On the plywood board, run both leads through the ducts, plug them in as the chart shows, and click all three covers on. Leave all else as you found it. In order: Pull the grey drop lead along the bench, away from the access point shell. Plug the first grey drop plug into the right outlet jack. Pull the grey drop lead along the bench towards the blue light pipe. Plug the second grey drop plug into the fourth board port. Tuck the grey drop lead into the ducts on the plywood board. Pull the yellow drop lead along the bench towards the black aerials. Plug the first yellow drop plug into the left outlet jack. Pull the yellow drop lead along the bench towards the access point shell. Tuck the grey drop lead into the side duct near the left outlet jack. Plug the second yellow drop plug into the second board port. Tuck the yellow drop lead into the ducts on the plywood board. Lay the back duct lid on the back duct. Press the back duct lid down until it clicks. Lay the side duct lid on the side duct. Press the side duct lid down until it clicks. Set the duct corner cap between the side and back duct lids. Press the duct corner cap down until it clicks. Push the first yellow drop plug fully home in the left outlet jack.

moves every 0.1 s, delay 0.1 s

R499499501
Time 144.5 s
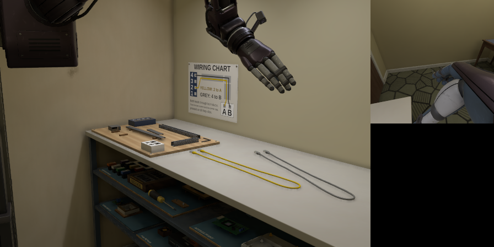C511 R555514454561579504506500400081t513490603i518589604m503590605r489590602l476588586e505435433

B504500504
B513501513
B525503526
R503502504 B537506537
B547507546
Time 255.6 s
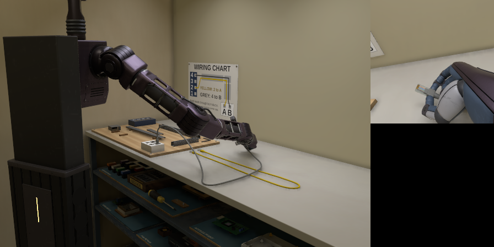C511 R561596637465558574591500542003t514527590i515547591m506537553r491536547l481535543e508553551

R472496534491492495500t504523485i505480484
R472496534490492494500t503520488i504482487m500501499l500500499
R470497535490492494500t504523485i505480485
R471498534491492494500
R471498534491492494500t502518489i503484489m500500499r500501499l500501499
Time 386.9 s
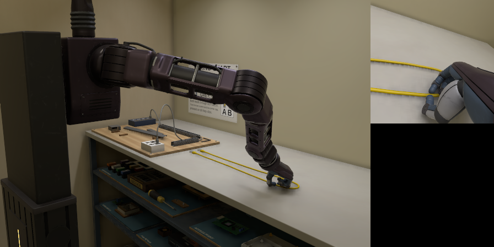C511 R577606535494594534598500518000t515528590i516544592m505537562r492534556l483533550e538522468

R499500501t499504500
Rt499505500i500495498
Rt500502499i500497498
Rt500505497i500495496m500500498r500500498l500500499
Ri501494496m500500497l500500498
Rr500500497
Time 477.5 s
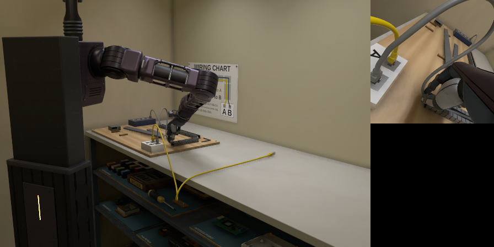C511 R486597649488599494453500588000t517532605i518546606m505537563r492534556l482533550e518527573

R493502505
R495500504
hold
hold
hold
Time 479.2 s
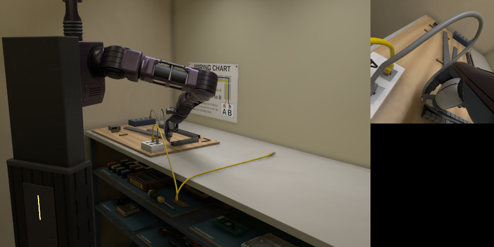C511 R484593651488599494453500588000t518532605i518546606m505537563r492534556l482533550e518527575

hold
hold
R503497501
R508495503
R512493503
R515492503500502501500
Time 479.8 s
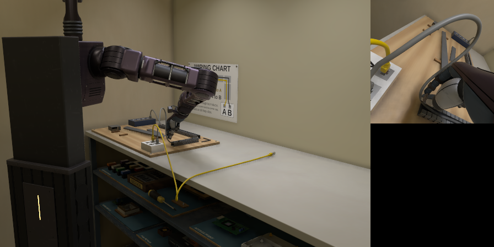C511 R485592652488599494453500588000t518532605i518545606m505537563r492534556l482533550e518526575

R522488501499507501500
R528485499499511501500
R530484498499513502500
R529485498499512502500
R517490498500508501500
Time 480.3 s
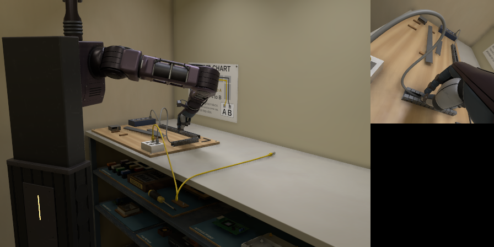C511 R499585652484599495466500594000t518532605i518545605m505537563r492534556l482533550e519523571

R505496499500503500500
hold
hold
Rt497478503i499521503
Rt495462500i497541500
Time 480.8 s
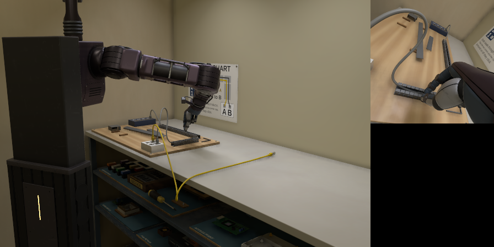C511 R503583652483598495472500596000t518532605i518545605m505537563r492534556l482533550e520522569

Rt496462498i496538498
Rt497475495i496525495
Rt499488497
hold
hold
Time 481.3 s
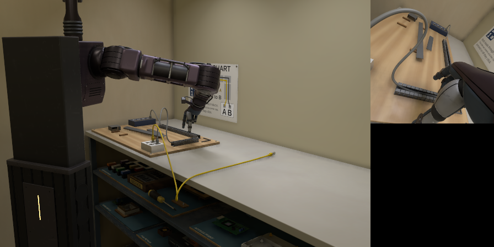C511 R503583652483598495472500596057t513493604i514587605m505537563r492534556l482533550e520522569

hold
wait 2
R517487504502507496500t500502501i500497501
R536475507504514493500t500509500i499488498
R544469508506517492500t500511497i500483490
R542471507506517492500t500512494i500485487
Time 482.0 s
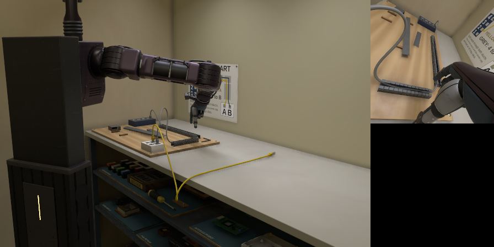C511 R513576654489599501485498599053t513493604i513580604m505537563r492534556l482533550e520519567

R539478505506517494500i500490489e501489493
R535486502507518496500i501490496
R529495498508518499500i501489499
R524502494508517501500t499495490i501495500
R521507492508517503500t499501488i501495500
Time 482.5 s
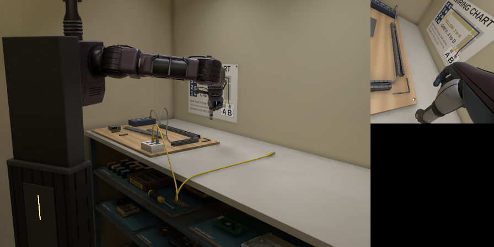C511 R533569656498599515516485598030t514507602i514561592m505537563r492534556l482533550e520515562

R518510492508517504500t500509491
R517512492509517505500t500511494i500498500
R517513492509516505500t501509497
R518513491509516505500
R518512491509517505500t500502500
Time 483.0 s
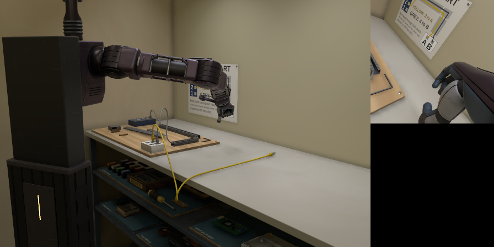C511 R543574652497595531546474585018t514517591i514558591m505537563r492534556l482533550e519517557

R517512491509517505500t500502500
R517512491509517505500t500503500
R517512492509518505500t500502499i500497499r500500499l500500499
R518512492509518504500t501507498i502491497m500500498r500500498l500500498
R518512492509517504500t500502499i500497499m500500499r500500499l501500500
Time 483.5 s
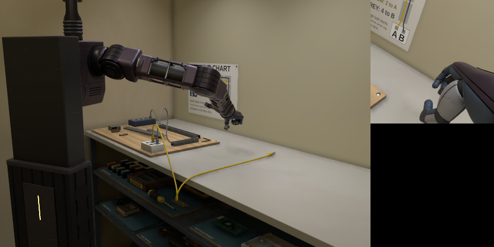C511 R552580648499589545570468564015t514520590i514558591m505537563r492534556l482533550e518523554

R517513492509517505500t500500501i499503501m500500501r500500501
R517513492509517505500m500500501l500500501
R517512491508517505500t500498501
R516511490507518505500i500501500
R515510490506518505500e496512503
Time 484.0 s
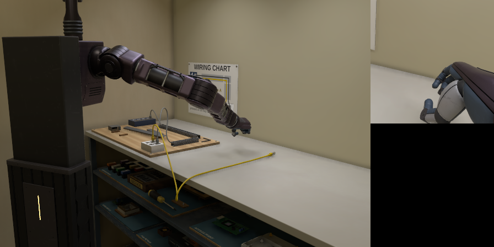C511 R563587643509581558589468531013t514521591i514558591m505537562r492533556l482533550e515533553

R514508489504518505500
R513506488502518505500
R511504487500518506500
R510503486499519507500
R510503486498519507500
